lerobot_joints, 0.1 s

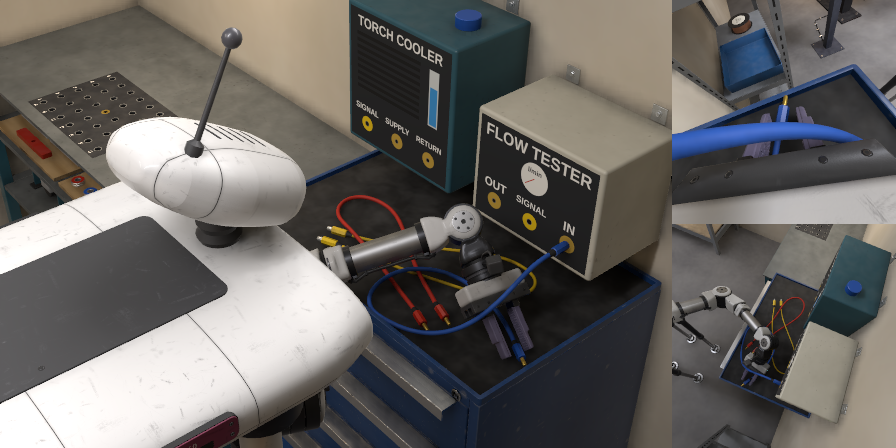R joints -66 71 78 100 60 86 67, 698 -13 975, -14 -76 -63, -98 19 0, 34. Torso joints 666. Base. Camera -299 -837 2143, 49 65 -58, 79 -62 -2
{"j1.pos": -66.4, "j2.pos": 70.5, "j3.pos": 77.5, "j4.pos": 100.3, "j5.pos": 60.2, "j6.pos": 85.8, "j7.pos": 66.5, "grip.pos": 31, "t1.pos": 665.8, "forward.pos": 0.0, "left.pos": 0.0, "turn_left.pos": 0.0}

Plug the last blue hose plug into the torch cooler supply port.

{"j1.pos": -66.5, "j2.pos": 70.5, "j3.pos": 77.6, "j4.pos": 100.4, "j5.pos": 60.4, "j6.pos": 85.7, "j7.pos": 66.5, "grip.pos": 0, "t1.pos": 665.7, "forward.pos": 0.0, "left.pos": 0.0, "turn_left.pos": 0.0}
